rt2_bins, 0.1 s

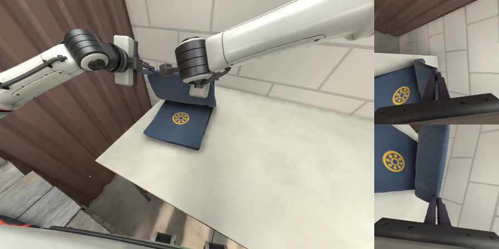R 607 -2 273, 86 -13 -49, 49 -8 87, 5. L 640 232 272, 86 -13 -50, 49 -7 87, 7. Base. Head 8 46. Camera 150 11 483, 69 10 -72, 14 -99 0

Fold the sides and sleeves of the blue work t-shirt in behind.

0 121 129 121 128 130 128 247 121 129 121 128 129 128 242 128 128 128 128 128
